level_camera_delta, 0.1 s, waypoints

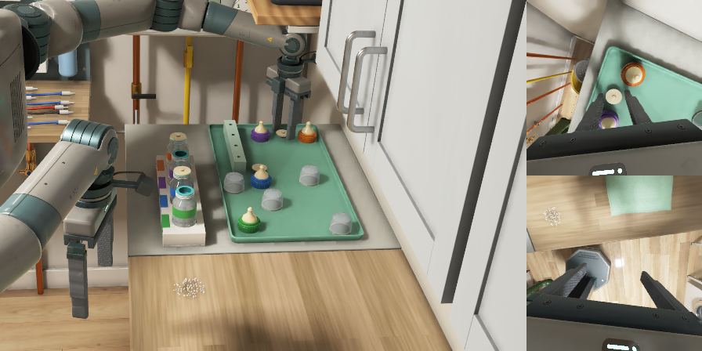R -213 869 1096, 0 100 0, -12 0 -99, 128. L 135 1030 2005, 0 100 0, 63 0 -78, 49. Base. Camera 1052, 4 51 86, 100 -8 0

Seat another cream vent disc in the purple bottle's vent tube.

R500500500 L500500500500500500483 B500500500
